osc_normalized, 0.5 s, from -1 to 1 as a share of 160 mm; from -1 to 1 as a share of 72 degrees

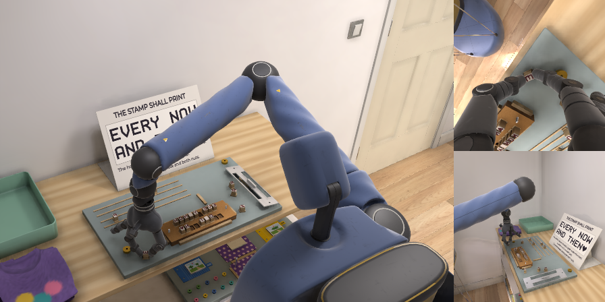R 573 179 52, 0 0 -100, 82 58 -1, 65, tips 0 -17 176, 15 14 178, -15 126 155. Base. Camera -498 650 1310, 66 -46 -60, -54 -84 6

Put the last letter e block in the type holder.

[0.009, -0.026, 0.233, 0.001, 0.001, 0.042, 0.34, 0.000, 0.000, 0.000, 0.000, 0.000, 0.000, 0.000, 0.000, 0.000, 0.000, 0.000, 0.000]
